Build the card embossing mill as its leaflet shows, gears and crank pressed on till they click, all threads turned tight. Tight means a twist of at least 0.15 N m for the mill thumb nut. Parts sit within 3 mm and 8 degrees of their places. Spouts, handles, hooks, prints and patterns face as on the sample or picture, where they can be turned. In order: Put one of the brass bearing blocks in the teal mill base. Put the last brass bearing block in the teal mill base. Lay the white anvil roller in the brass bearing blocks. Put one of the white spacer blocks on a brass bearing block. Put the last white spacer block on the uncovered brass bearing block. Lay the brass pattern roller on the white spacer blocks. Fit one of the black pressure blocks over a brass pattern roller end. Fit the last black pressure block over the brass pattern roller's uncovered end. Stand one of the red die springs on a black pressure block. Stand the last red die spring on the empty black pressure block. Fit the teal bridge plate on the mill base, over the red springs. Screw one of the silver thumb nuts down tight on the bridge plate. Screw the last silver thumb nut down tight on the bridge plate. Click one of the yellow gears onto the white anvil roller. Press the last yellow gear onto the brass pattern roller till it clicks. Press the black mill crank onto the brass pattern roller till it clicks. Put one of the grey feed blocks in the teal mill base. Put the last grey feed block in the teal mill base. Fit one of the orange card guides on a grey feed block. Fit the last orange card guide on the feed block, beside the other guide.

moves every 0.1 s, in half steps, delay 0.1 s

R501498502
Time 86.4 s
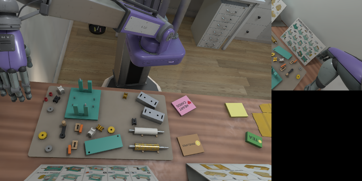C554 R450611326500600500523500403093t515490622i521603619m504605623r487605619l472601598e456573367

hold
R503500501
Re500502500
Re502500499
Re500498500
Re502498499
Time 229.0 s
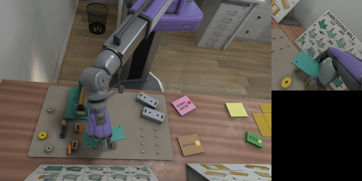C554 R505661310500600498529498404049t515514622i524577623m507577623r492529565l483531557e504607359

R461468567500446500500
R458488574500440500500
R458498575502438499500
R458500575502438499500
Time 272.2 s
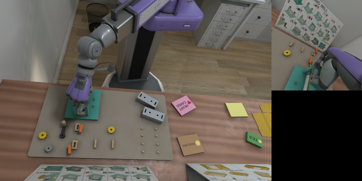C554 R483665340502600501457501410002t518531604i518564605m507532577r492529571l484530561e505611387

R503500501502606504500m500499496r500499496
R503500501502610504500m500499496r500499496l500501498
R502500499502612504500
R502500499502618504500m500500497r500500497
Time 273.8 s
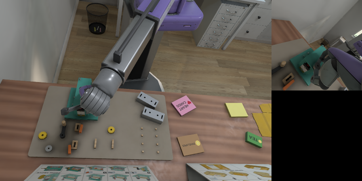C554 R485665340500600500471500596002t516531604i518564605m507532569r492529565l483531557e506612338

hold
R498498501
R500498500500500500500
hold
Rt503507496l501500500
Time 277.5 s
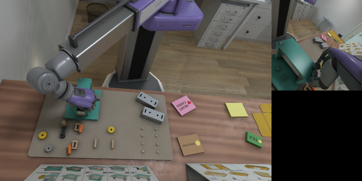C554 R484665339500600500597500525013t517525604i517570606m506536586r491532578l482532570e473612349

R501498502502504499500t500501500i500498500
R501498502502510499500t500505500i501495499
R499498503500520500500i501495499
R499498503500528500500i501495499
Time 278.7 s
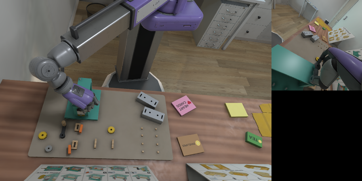C554 R484665339500600501597500476004t518530603i518564605m506534583r491531575l483531566e472612363

R497498504500616500500t500506498i501493497m500499496r500499496l501499496
R499498503498622501500i501492497m500499496r500499496l501499496
R500500504499624503500m500499496r500499496l500499496
R500500504499622503500m500499496r500499496
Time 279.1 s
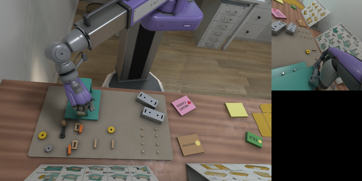C554 R483665340501600501548501412003t518531604i518564605m506533578r492530571l484530561e485612382

R500500504499620503500m501499496r500499496
R500500504499618503500m501499496r500499496l500501498
R501500502499612503500
R503500501499608503500m500500497r500500496
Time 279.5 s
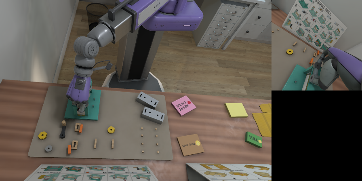C554 R483665340501600501466502406002t518531604i518564605m507532574r492528568l483530558e505611387

R503500501499606503500
R503500501502608504500
R501500502504612503500t500506497m500501498r500500497l501500500
R500500500504618503500
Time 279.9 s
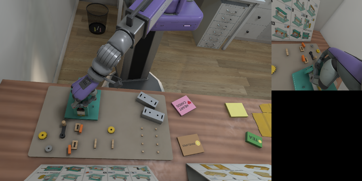C554 R484665341502600500410501456002t518531604i518564605m507532571r492528566l483531557e519611376

R502500499502622504500
R502500499504622503500
R500500500503622501500
R499500498504622500500
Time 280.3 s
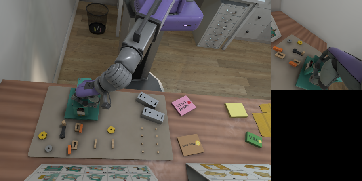C554 R484665341501600499408501539002t518531604i518564605m507532570r492528565l483531556e519612354

R499500498504618500500
R499500498504602498500
R500498500504574498500
R498498501504536498500
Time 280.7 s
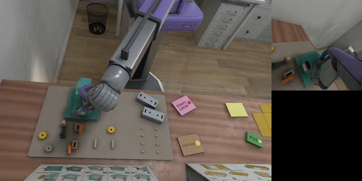C554 R485665340499600499461501592002t517531604i518564605m507532570r492528565l483531556e508612338

hold
R499500503501502497500
hold
hold
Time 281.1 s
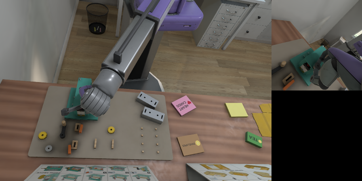C554 R485665340500600500471500596002t517531604i518564605m507532570r492528565l483531556e506612338

R501498502500500500500
hold
hold
R498498501
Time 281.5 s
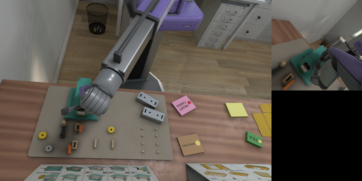C554 R485665340500600500471500596002t518531604i518564605m507532570r492528565l483531556e507612338

R498498501500498500500t500504498i501495498
R498498501502494499500t500501500i500499500r500500499
R499498503502488499500t500499500i500501500r500501500l499500500
R497500504502478499500r499500500l499500500
R499500503500464500500t500498500i500501500r500500499l501500500
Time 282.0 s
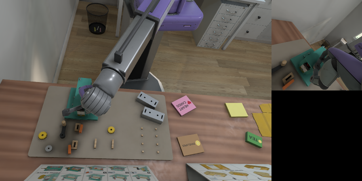C554 R484665340500600500463499593004t518530604i518565605m507532570r492529565l483531556e508612339

R499500503499444498500i500501500r500499500l501500500
R499498503499420498500t500495501i500504500
R500498504500398500500t499494500i499505500m500501507r500500503l500500502
R500498504498384501500m499501511r499502507l499500509
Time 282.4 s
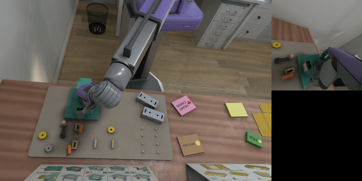C554 R484666340501600501421500561010t518525605i518569605m507533571r492528566l483531556e517612349

R500498504498378501500t500499500m499502512l499500507
R499498503498378501500t500501500m499503510r500501506l499501510
R498498501498378501500m500501503r500500505
R500498500497378499500m500501503r500501503l500502505
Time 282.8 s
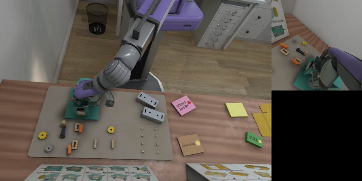C554 R484666341501600502400501490014t517524604i517571606m506535583r492530573l482531565e521612366

R498498501497386499500i500499500m500501503r500501503l500501502
R498496501496390500500l500501502
R497498499496394500500r500501502
R497498499497394499500m500501501l500500502
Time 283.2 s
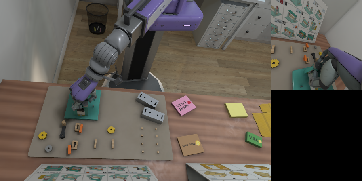C554 R483666340500600502446501416013t517525604i517570606m506536586r492531577l482532569e509611386

R497498499496390497500
R499496498498384496500
R500496496498378496500
R500498496498376496500
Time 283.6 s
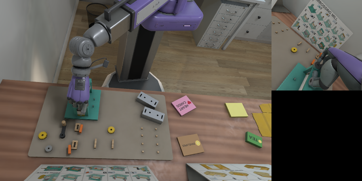C554 R483666340499600502523502403013t517525604i517570606m506536586r492531578l482532570e490611384

R501498497498374496500
R501498497498376496500
R501496497500378496500
R502498499501378497500
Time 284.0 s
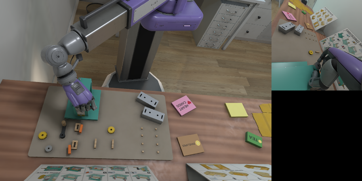C554 R483666340499600500590501456013t517525604i517570606m506536586r492531578l482532570e473612368

R504498498501386497500
R504496500501400497500
R504496500504432498500
R502496499502470499500
